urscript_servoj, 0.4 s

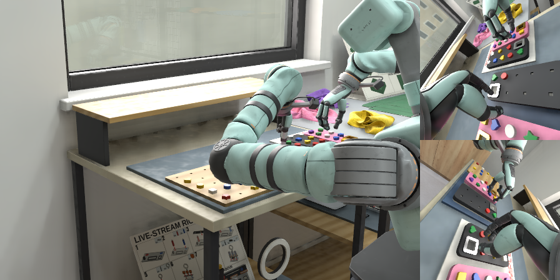R joints 124 109 -97 113 146 -65 -22, 517 -314 86, 1 2 -100, 49 87 2, 15, tips 12 25 104, 18 53 105, 3 53 106. L joints 100 20 -46 91 87 -100 59, 560 -138 72, 2 -2 -100, -61 79 -3, 17, tips 12 -19 104, 13 -60 106, 5 -37 59. Torso joints 65. Base. Camera -217 1031 479, 64 -72 -28, -75 -66 0
servoj([2.1709, 1.8995, -1.6891, 1.9719, 2.5569, -1.1424, -0.3816]) # right
rq_move(206) # right
set_thumb([0.012, 0.025, 0.104]) # right
set_index([0.018, 0.053, 0.105]) # right
set_middle([0.003, 0.053, 0.106]) # right
servoj([1.7521, 0.3510, -0.7999, 1.5828, 1.5211, -1.7425, 1.0326]) # left
rq_move(201) # left
set_thumb([0.012, -0.019, 0.104]) # left
set_index([0.013, -0.060, 0.106]) # left
set_middle([0.005, -0.037, 0.059]) # left
set_torso([0.065])
set_base([0.000, 0.000, 0.0000])

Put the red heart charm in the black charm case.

servoj([2.1701, 1.9002, -1.6897, 1.9713, 2.5575, -1.1426, -0.3832]) # right
rq_move(205) # right
set_middle([0.003, 0.053, 0.105]) # right
servoj([1.6368, 0.5950, -0.7274, 1.7884, 1.6475, -1.7684, 0.9844]) # left
rq_move(204) # left
set_index([0.012, -0.060, 0.106]) # left
set_middle([0.005, -0.037, 0.061]) # left
